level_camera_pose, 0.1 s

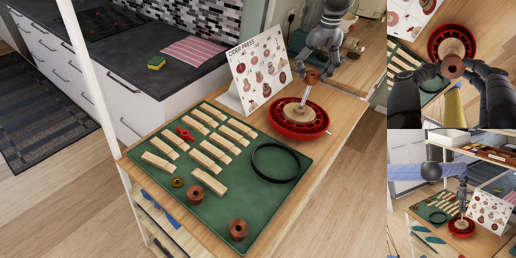R 437 487 799, 2 100 0, 100 -2 -6, 46, tips 0 -34 176, 15 34 178, -15 34 178. Base. Camera 736, -1 69 72, 100 1 0
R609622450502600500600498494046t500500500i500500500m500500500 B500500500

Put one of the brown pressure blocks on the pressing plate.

R609623450502600500600498494031t500515496i500489498m500489498
